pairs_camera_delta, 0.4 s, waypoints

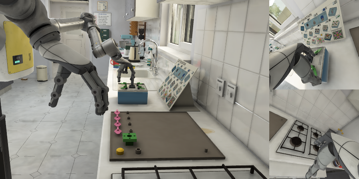R -131 33 554, -3 97 25, 97 9 -23, 104, tips 9 -10 133, 25 112 135, 6 113 135, -11 113 131. L -53 -63 1470, -3 97 26, -76 14 -63, 80, tips 11 -3 134, 25 -99 135, 7 -99 135, -11 -43 71. Base. Camera 479, 3 -97 -25

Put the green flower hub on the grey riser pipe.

R: position x=+0 y=+0 z=+0 rotation rx=+0.0 ry=+0.0 rz=-0.1 thumb thumb_x=+0 thumb_y=+0 thumb_z=+0 index index_x=+0 index_y=+0 index_z=+0 middle middle_x=+0 middle_y=+0 middle_z=+0 ring ring_x=+0 ring_y=+0 ring_z=+0 | L: position x=+9 y=+56 z=-137 rotation rx=-0.5 ry=+9.2 rz=+2.8 grip=-1 thumb thumb_x=+0 thumb_y=+0 thumb_z=+0 index index_x=+0 index_y=+1 index_z=+0 middle middle_x=+0 middle_y=+0 middle_z=+0 ring ring_x=+0 ring_y=+0 ring_z=+0 | base forward=+0 left=+0 turn_left=+0.0
